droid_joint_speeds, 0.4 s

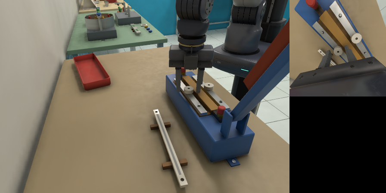R joints -10 44 75 0 61 151, 564 89 101, 0 0 -100, -62 78 0, 45. Torso joints 496. Base. Camera 983 391 399, -54 -65 -54, -74 67 -5

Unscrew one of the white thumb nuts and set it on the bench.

[0.00, 0.00, 0.00, 0.00, 0.00, 0.00, 0.96, 0.000, 0.000, 0.000, 0.000]
